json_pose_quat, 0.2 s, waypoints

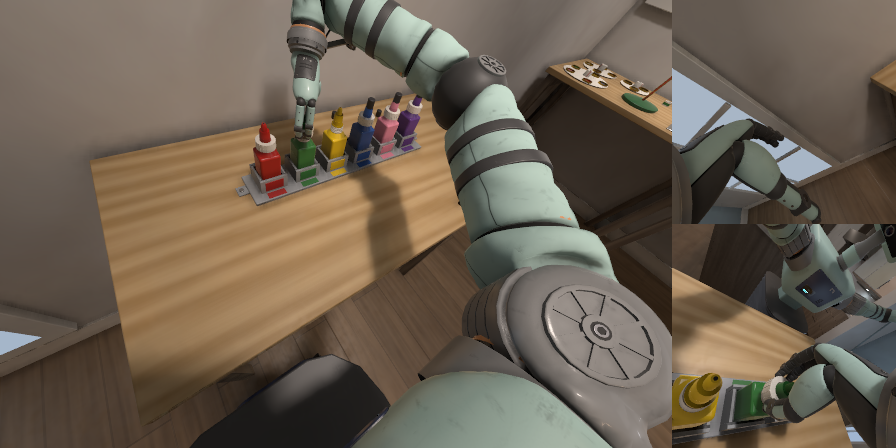R 561 -255 124, 0 -1 -100, -80 60 -1, 28, tips 13 18 104, 19 57 105, 4 59 105. L 441 388 285, 0 0 -100, -95 -30 0, 81, tips 13 10 103, 18 -89 104, 3 -90 105. Base. Camera 217 -46 405, 38 -41 -83, -53 -83 17
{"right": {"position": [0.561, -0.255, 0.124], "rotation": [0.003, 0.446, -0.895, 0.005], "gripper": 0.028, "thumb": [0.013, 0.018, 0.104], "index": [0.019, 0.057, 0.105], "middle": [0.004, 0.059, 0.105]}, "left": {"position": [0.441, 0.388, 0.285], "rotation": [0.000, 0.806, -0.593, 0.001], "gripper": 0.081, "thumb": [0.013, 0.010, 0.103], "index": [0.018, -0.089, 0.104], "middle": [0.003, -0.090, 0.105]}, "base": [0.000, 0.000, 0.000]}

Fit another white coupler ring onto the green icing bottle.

{"right": {"position": [0.560, -0.253, 0.123], "rotation": [0.000, 0.233, -0.972, 0.002], "gripper": 0.013, "thumb": [0.015, 0.038, 0.099], "index": [0.017, 0.047, 0.102], "middle": [0.004, 0.052, 0.103]}, "left": {"position": [0.441, 0.388, 0.284]}}
